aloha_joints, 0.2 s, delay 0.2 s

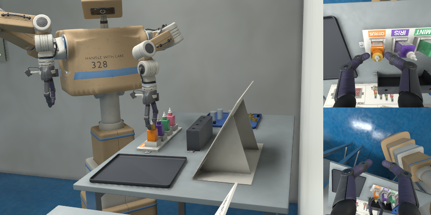R joints 140 54 -123 139 -75 24 14, 269 -327 1071, 0 0 -100, -92 40 0, 23, tips 0 -20 146, 0 20 146. L joints 100 -10 -113 64 -72 18 120, 421 40 951, 0 0 -100, -71 71 0, 35, tips 0 26 146, 0 -26 146. Torso joints 559. Base. Camera 1822 -567 1357, -88 41 -21, 43 90 -5
[1.737, -0.169, -1.970, 1.123, -1.249, 0.319, 2.098, 0.28, 0.000, 0.026, 0.146, 0.000, -0.026, 0.146, 2.439, 0.941, -2.141, 2.434, -1.310, 0.423, 0.251, 0.18, 0.000, -0.020, 0.146, 0.000, 0.020, 0.146, 0.559, 0.000, 0.000, 0.000]

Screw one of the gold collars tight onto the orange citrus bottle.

[1.738, -0.169, -1.971, 1.123, -1.248, 0.320, 2.096, 0.18, 0.000, 0.019, 0.146, 0.000, -0.018, 0.146, 2.439, 0.941, -2.142, 2.434, -1.310, 0.423, 0.250, 0.18, 0.000, -0.020, 0.146, 0.000, 0.020, 0.146, 0.559, 0.000, 0.000, 0.000]
